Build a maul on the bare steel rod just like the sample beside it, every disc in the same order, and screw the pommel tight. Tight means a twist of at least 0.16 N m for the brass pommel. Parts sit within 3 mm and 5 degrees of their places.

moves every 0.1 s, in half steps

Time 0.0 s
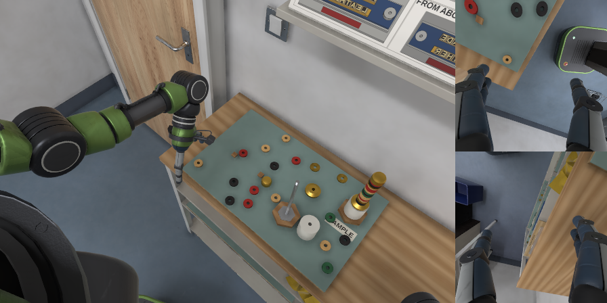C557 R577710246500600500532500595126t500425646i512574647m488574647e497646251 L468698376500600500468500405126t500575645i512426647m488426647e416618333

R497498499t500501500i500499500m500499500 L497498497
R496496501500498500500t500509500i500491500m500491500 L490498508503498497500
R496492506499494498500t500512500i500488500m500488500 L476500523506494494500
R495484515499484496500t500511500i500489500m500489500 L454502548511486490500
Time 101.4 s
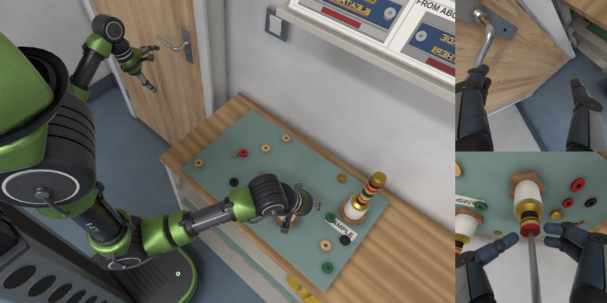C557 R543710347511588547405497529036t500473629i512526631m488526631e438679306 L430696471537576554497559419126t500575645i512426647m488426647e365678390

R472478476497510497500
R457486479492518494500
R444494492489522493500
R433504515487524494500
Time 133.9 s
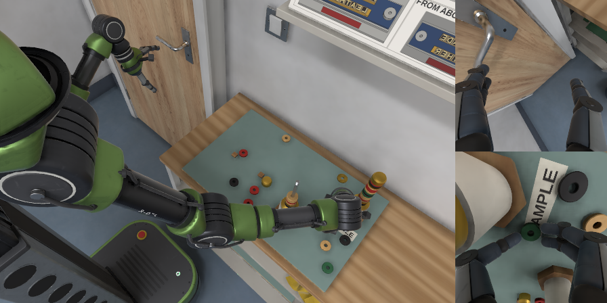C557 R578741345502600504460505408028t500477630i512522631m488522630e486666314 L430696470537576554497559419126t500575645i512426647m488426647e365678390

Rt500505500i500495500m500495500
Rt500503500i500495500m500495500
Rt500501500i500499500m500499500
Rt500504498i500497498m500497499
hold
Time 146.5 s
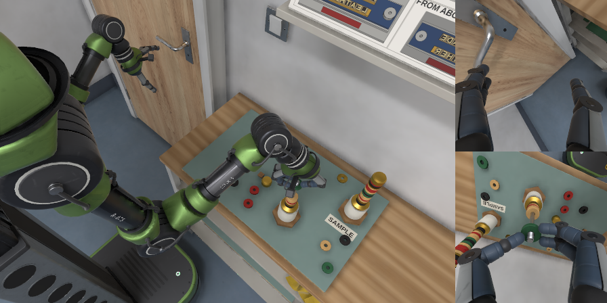C557 R543689348510599510406506533020t500482628i512519631m488519631e454677314 L430696471537576554497559419126t500575645i512426647m488426647e365678390

R499536496530496502500
R499536496530498500500
R497536497529498498500
R497538497529498498500
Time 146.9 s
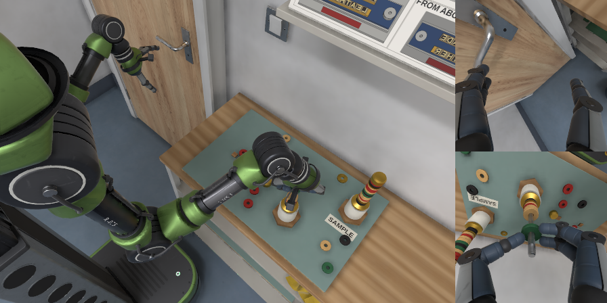C557 R543695348508596526405500531020t500483628i512519631m488519632e449678310 L430696470537576554497559419126t500575645i512426647m488426647e365678390

R497548497532498499500
R499554496535498498500t500509495i500490495m500491495
R497548497531498497500
R497536497523500498500t500507497i500492497m500493496
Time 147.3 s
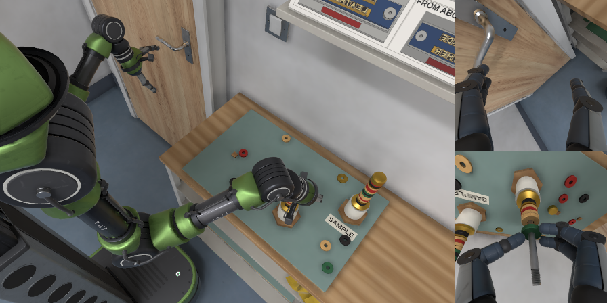C557 R543701348509591541405496530020t500483627i512520631m488519632e443679307 L430696471537576554497559419126t500575645i512426647m488426647e365678390

R497524497t500502499i500497499m500498499
R497518499504500501500t500499500i500501500m500501500
Rt500498501i500502500m500502500
Rt500496501i500504500m500504500
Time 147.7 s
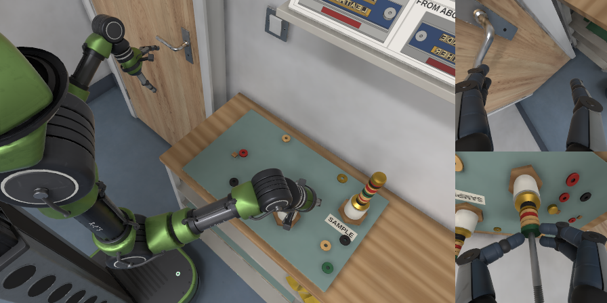C557 R543705348509587548405494529021t500482627i512520631m488520632e440679307 L430696471537576554497559419126t500575645i512426647m488426647e365678390

Rt500492501i500506500m500507499
Rt500491502
Rt500494502
Rm500501500
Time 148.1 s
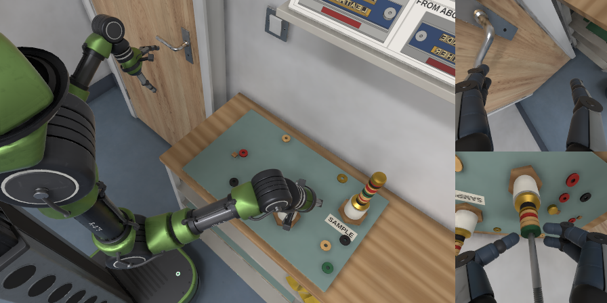C557 R543705348509587548405494529036t500473629i512526631m488526631e440679307 L430696471537576554497559419126t500575645i512426647m488426647e365678390

R496494495
R492484488
R480480480497502499500
R463482475493506498500
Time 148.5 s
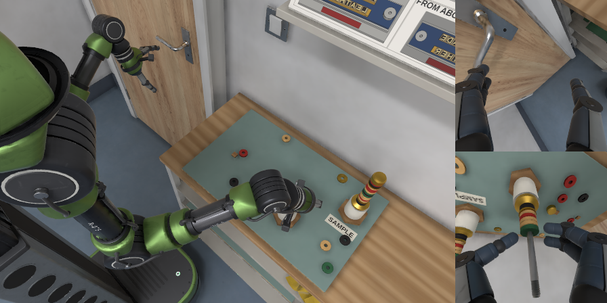C557 R541703346509588547405494530036t500473630i512526631m488526631e439679307 L430696471537576554497559419126t500575645i512426647m488426647e365678390

R443494482487510498500
R424508502480512498500
R410524528475512501500
R403536556468510501500
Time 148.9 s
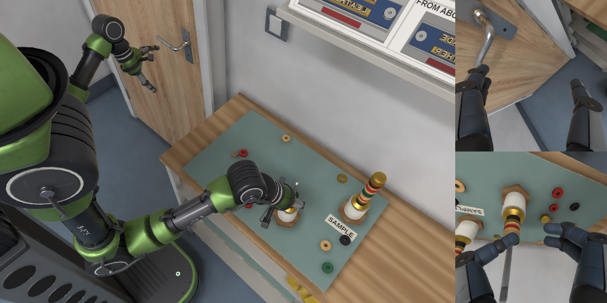C557 R529705347513592536407499536036t500473630i512526631m488526631e430678303 L430696471537576554497559419126t500575645i512426647m488426647e365678390

R403546579467506503500
R406552595466500506500
R413558603465498508500
R419560607465494508500
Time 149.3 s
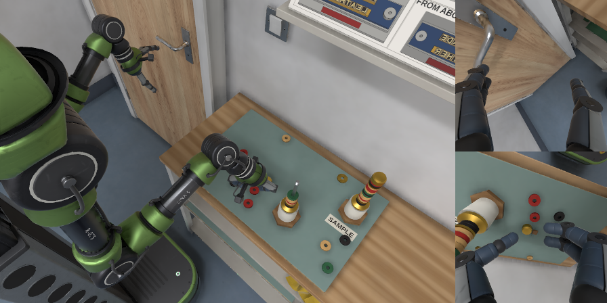C557 R514714361511598517407504537036t500473630i512526631m488526631e431678298 L430696471537576554497559419126t500575645i512426647m488426647e365678390

R424562603467494510500
R430566597472492510500
R444566575477494508500
R462562549485496505500
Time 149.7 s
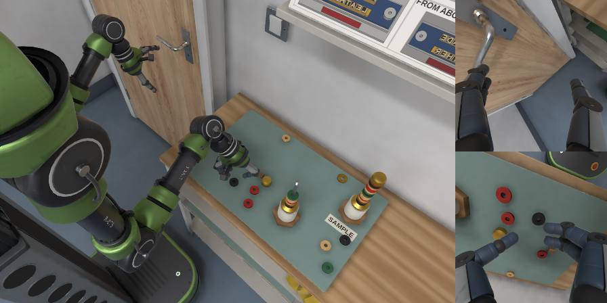C557 R504724375507600502406506533036t500473630i512526631m488526631e440679306 L430696471537576554497559419126t500575645i512426647m488426647e365678390

R479550524
R491536510497498503500
R497522503
R498512501
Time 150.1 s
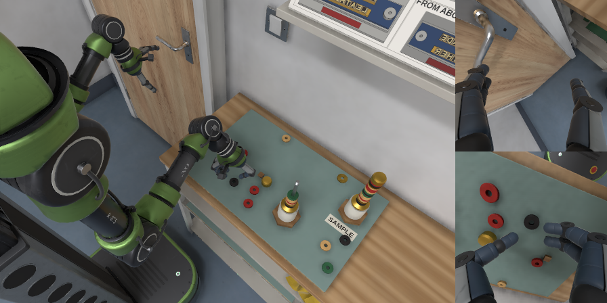C557 R501731378505600498405505532036t500473630i512526631m488526631e441679309 L430696471537576554497559419126t500575645i512426647m488426647e365678390

R499506498
hold
hold
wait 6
R501500497
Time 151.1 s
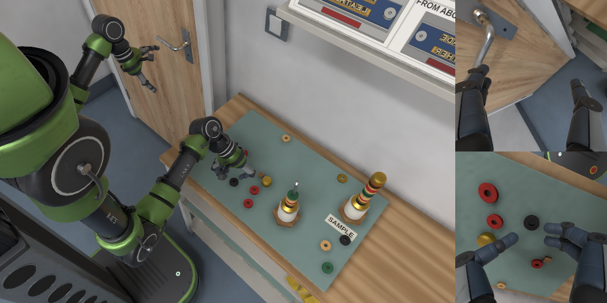C557 R501732378505600498405505532036t500473630i512526631m488526631e441679309 L430696471537576554497559419126t500575645i512426647m488426647e365678390

hold
hold
hold
R499514498
R499532498
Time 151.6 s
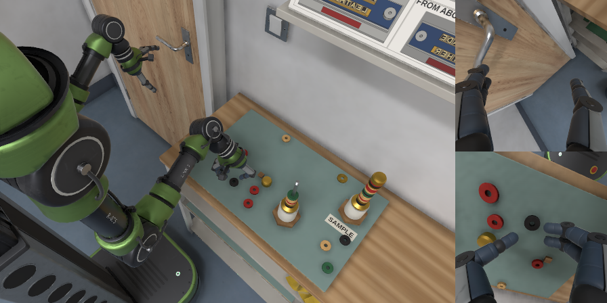C557 R502732378505600498405505532036t500473630i512526631m488526631e441679309 L430696471537576554497559419126t500575645i512426647m488426647e365678390

R499544498
R500544500t500504500i500495500m500495500
R498536501t500505500
R497528499t500505500i500495500m500494500
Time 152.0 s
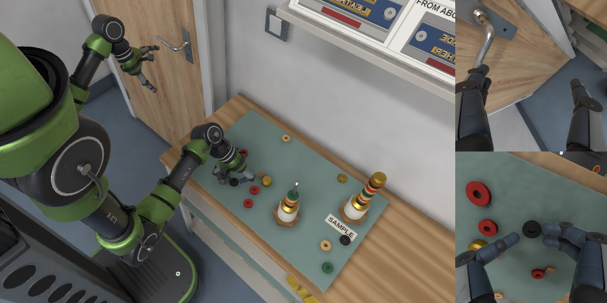C557 R502739378505600498405505532030t500475630i512523631m488523631e441679309 L430696471537576554497559419126t500575645i512426647m488426647e365678390

R497516499t500505500i500495500m500494500
R499508498t500505500i500495500m500494500
Rt500505500i500495500m500494500
Rt500501499i500499499m500499499
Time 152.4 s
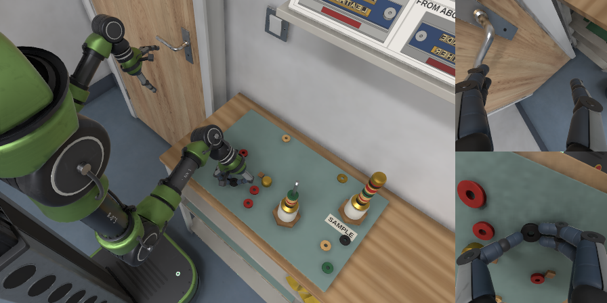C557 R501741378505600498405505532022t500480630i512519631m488518632e441679309 L430696471537576554497559419126t500575645i512426647m488426647e365678390

Rt500504498i500497498m500496498
Rt500504497m500496497
Rt500505498i500496498m500495498
Ri500495498m500495498
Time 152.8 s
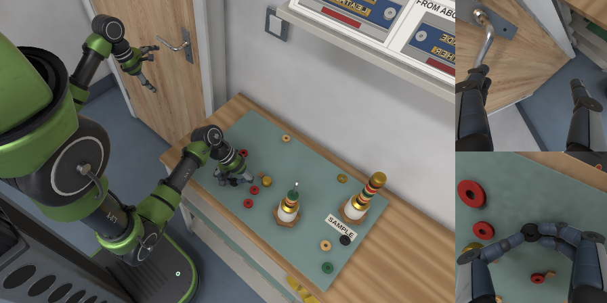C557 R502741378505600498405505532020t500481628i512518631m488518631e441679309 L430696471537576554497559419126t500575645i512426647m488426647e365678390

R499498496t500505498
R499492496
R499478498t500506497i500494498m500494497
R499462498
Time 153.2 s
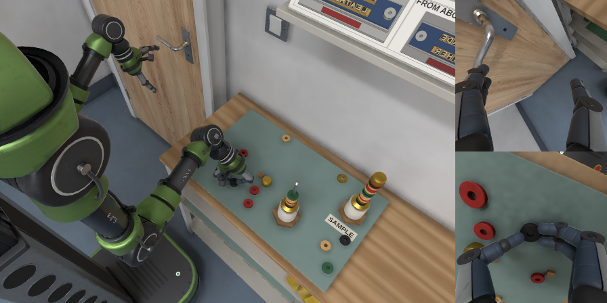C557 R501740378505600498405505532020t500481629i512518631m488518631e441679309 L430696471537576554497559419126t500575645i512426647m488426647e365678390

R501442497t500508496i500494497m500493497
R506424494
R519404487
R536388475t500509495i500493497m500492496
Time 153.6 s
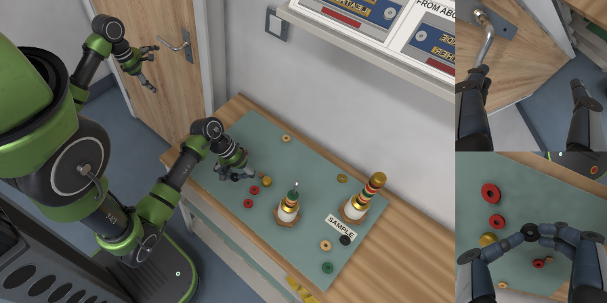C557 R502731378505600498405505532020t500481629i512518631m488518631e441679309 L430696471537576554497559419126t500575645i512426647m488426647e365678390

R553382464499502498500
R564382454t500510494i500492496
R573384449
R576388445499500498500
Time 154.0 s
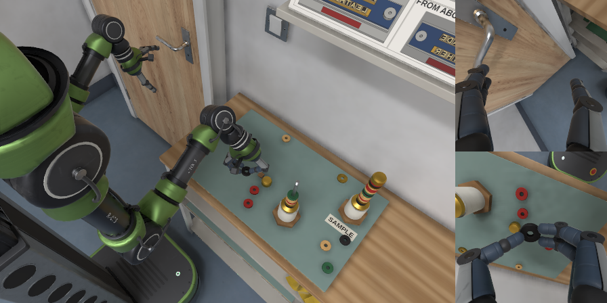C557 R512710371505600498406505532020t500481629i512518631m488518631e443678311 L430696471537576554497559419126t500575645i512426647m488426647e365678390

R580388444499500496500
R582392443
R584392443
R584394443497500497500
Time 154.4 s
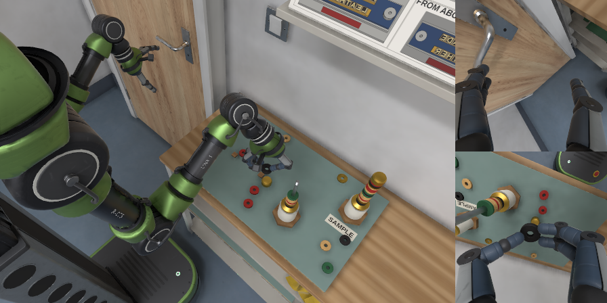C557 R526692362506600498406507532020t500481629i512518631m488518631e450678316 L430696471537576554497559419126t500575645i512426647m488426647e365678390

R582400443
R578412445
R567432451
R551456463499500498500
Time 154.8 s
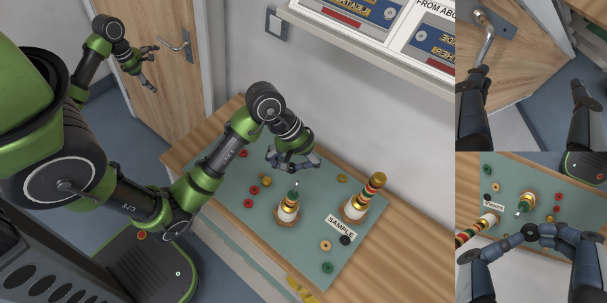C557 R539677354507600497406508532020t500481629i512518631m488518631e462675322 L430696471537576554497559419126t500575645i512426647m488426647e365678390

R532480476
R515498488
R504506494
R499508498499500498500
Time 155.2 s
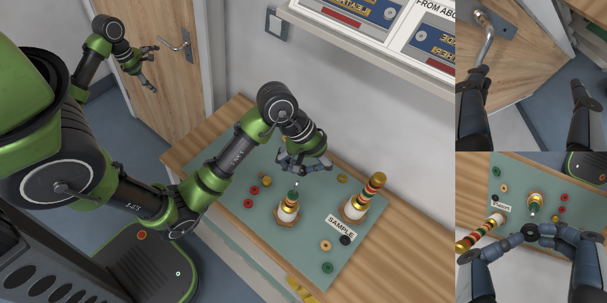C557 R544675351508600497406508532020t500481629i512518631m488518631e465674322 L430696471537576554497559419126t500575645i512426647m488426647e365678390

R497506499
R497504499
R497502499
hold
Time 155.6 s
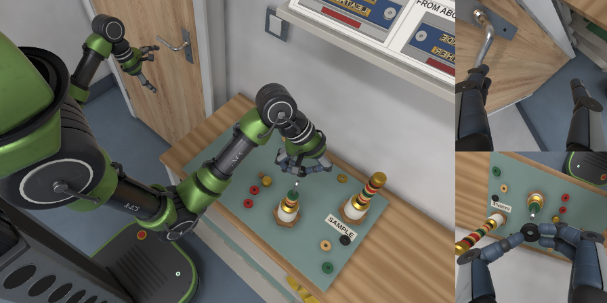C557 R544676351508600497406509532020t500481629i512518631m488518631e464674322 L430696471537576554497559419126t500575645i512426647m488426647e365678390

hold
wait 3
R494514489
R491528482502500499500
R489534481
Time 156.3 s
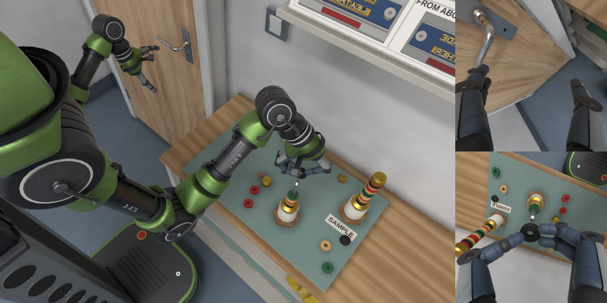C557 R543678350508600497406509532020t500481629i512518631m488518631e462675320 L430696471537576554497559419126t500575645i512426647m488426647e365678390

R493530487
R496522495
R497522499502500499500
R497522497511500496500
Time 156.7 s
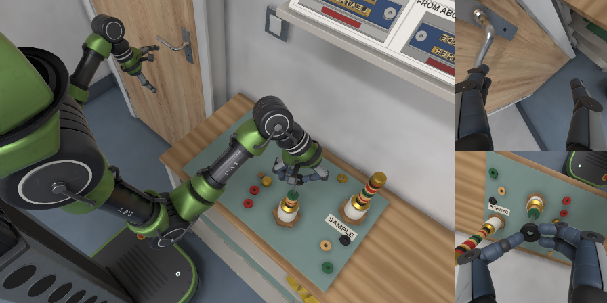C557 R543683348509600498406509532020t500481629i512518631m488518631e459676318 L430696471537576554497559419126t500575645i512426647m488426647e365678390

R498522494521500493500
R496526495521500493500
R497526497
R497520499
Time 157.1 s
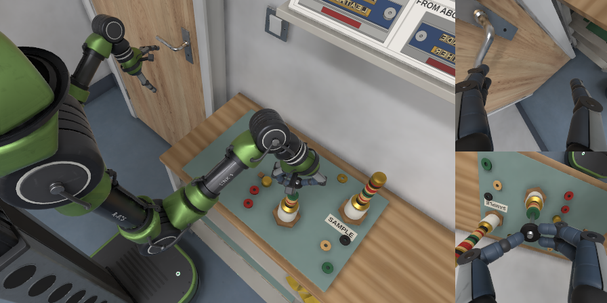C557 R543687348512599508406509533020t500481629i512518631m488518631e454677314 L430696471537576554497559419126t500575645i512426647m488426647e365678390

R499512498
hold
R497500499
R497498499
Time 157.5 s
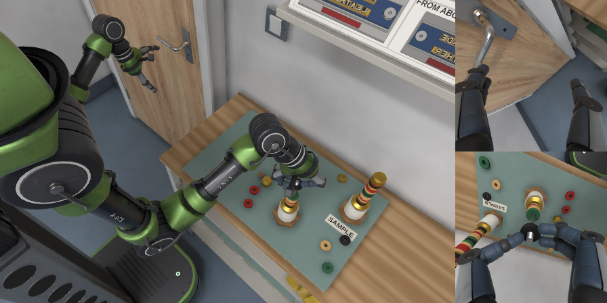C557 R543689348512599508406509533020t500481629i512518631m488518631e453677314 L430696471537576554497559419126t500575645i512426647m488426647e365678390

hold
hold
R499512498511498500500
R499526498522496503500
R499536496530494502500
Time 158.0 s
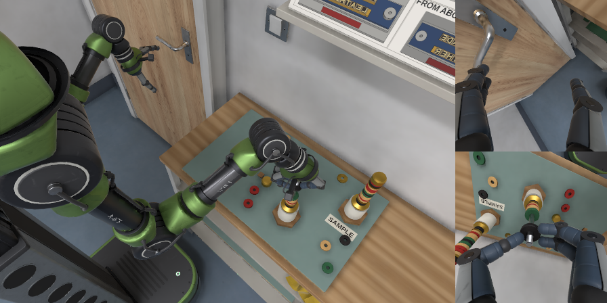C557 R543690348511599513406507533020t500481629i512518630m488518631e452678313 L430696471537576554497559419126t500575645i512426647m488426647e365678390

R499536496530496502500
R499536496529496498500
R499536496529498498500
R497538497527498497500
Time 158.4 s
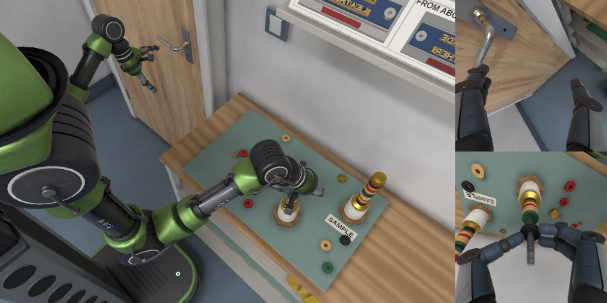C557 R543697348511594531405500531020t500481628i512518630m488518631e446678309 L430696471537576554497559419126t500575645i512426647m488426647e365678390

R497536497525498498500
R497534497521498499500
R497528497516498498500t500508496i500494498m500494497
R497524499511500500500t500503499i500498500m500498499
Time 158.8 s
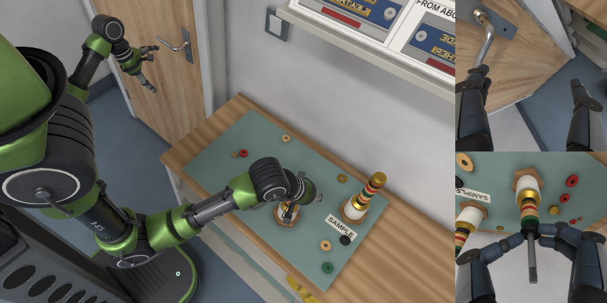C557 R543701348511590542404498530020t500481628i512518630m488518631e442679307 L430696471537576554497559419126t500575645i512426647m488426647e365678390

R497518499506500500500t500499501i500500501m500501500
Rt500497501i500502500m500502500
R497510499t500496501i500503500m500504500
Rt500494501i500505500m500505500
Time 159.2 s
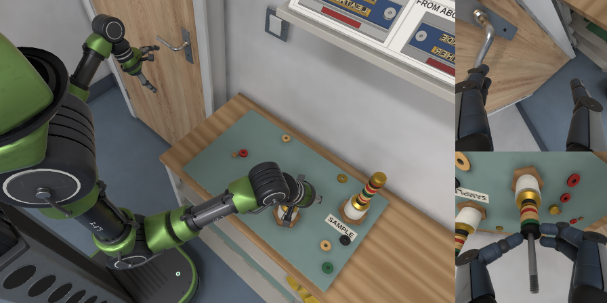C557 R543702348512589544405498530023t500480628i512520630m488520631e440679307 L430696471537576554497559419126t500575645i512426647m488426647e365678390

Rt500492501i500506500m500507499
Rt500495501m500505499
hold
R496492495
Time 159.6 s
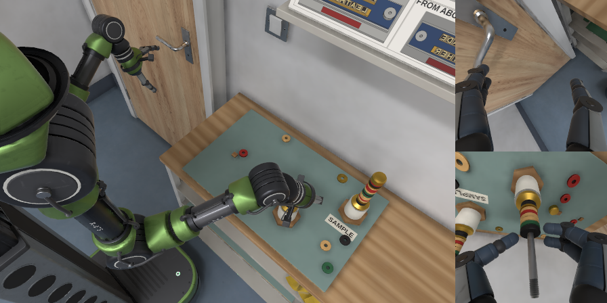C557 R543703348511589544405498530035t500473629i512526630m488526631e440679307 L430696471537576554497559419126t500575645i512426647m488426647e365678390

R494484489
R492482477498500501500
R491484463494500500500
R498494446488500502500
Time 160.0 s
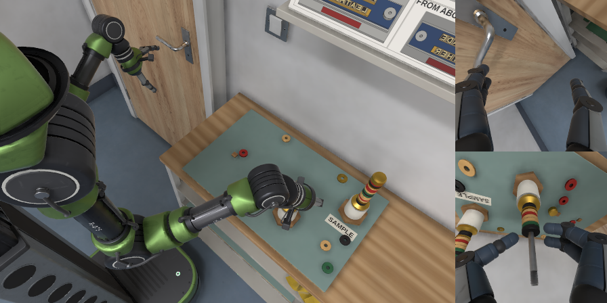C557 R542701344511590542405498530036t500473629i512526630m488526631e440679307 L430696471537576554497559419126t500575645i512426647m488426647e365678390

R513510434482500502500
R535528424476502504500
R553544415470502504500
R568554410468502505500
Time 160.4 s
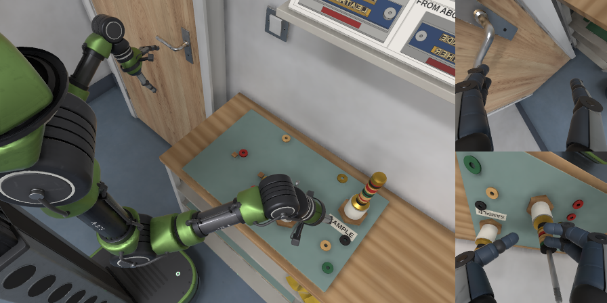C557 R548706332509595530405500530036t500473629i512526630m488526631e443679307 L430696471537576554497559419126t500575645i512426647m488426647e365678390

R573558408466502506500
R576562409466504506500
R574564410465504504500
R569568418469502503500
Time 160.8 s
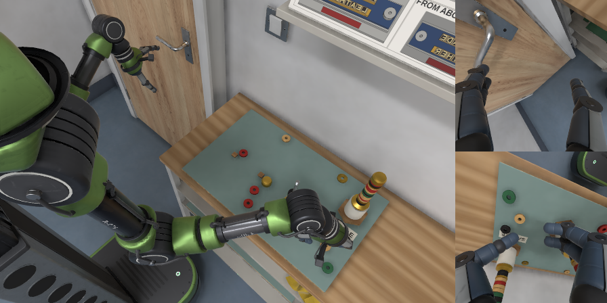C557 R560716317506599511405502532036t500473629i512526630m488526631e454677308 L430696471537576554497559419126t500575645i512426647m488426647e365678390

R561570427472502504500
R548568443477502502500
R531562461
R514550480491500499500
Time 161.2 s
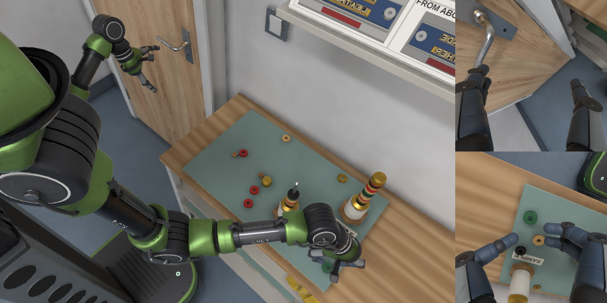C557 R568728307504600499405504532036t500473629i512526630m488526631e463676308 L430696470537576554497559419126t500575645i512426647m488426647e365678390

R504534492
R499520498
R498510501
hold
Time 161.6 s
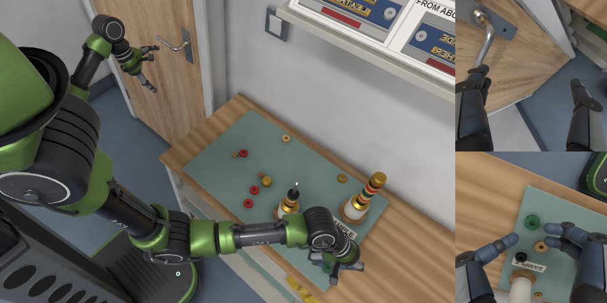C557 R569731307505600498405505532036t500473629i512526630m488526630e463676308 L430696470537576554497559419126t500575645i512426647m488426647e365678390

R498502501
hold
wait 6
R496496501
hold
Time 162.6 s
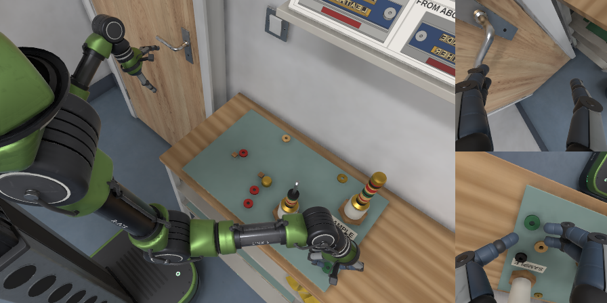C557 R569732307505600498405505532036t500473629i512526630m488526630e463676308 L430696471537576554497559419126t500575645i512426647m488426647e365678390

hold
R497498499
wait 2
R499516498
R499532498
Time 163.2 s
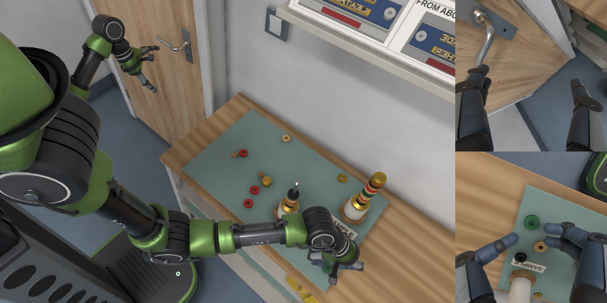C557 R569732307505600498405505532036t500473629i512526630m488526630e463676308 L430696471537576554497559419126t500575645i512426647m488426647e365678390

R497544499
R497544499t500504500i500496500m500496500
R497536499i500495500m500495500
R497528499t500504500i500495500m500495500
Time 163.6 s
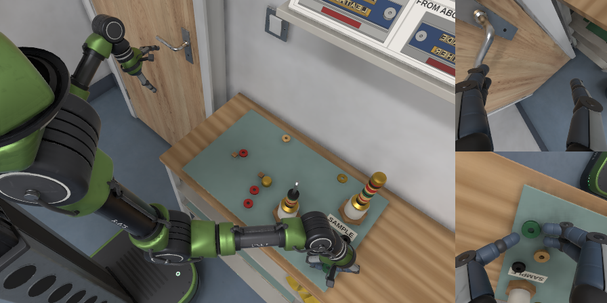C557 R569739307505600498405505532031t500476629i512523630m488524630e463676308 L430696471537576554497559419126t500575645i512426647m488426647e365678390

R497516499t500504500i500495500m500495500
R498508501t500504500i500495500m500495500
Rt500504500i500495500m500495500
Rt500500501i500495500m500495500
